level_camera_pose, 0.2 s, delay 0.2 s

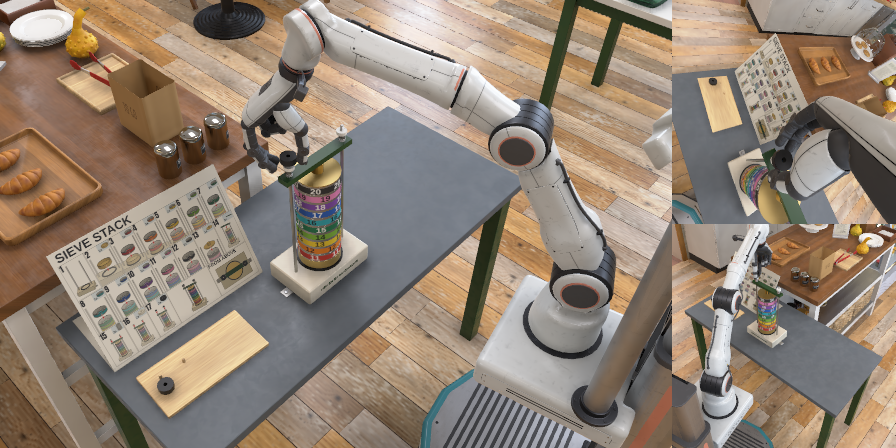R -105 897 1058, 28 96 -5, -95 28 14, 42, tips 21 35 176, 33 98 178, 9 98 178, -14 57 94, -30 55 84. Base. Camera 1303, 0 72 70, 100 0 0
R474724514528596495405528514042t500500500i500500500m500500500r500500500l500500500 B500500500

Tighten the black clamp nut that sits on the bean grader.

R465724512529596495405529513042t501501500i500501500
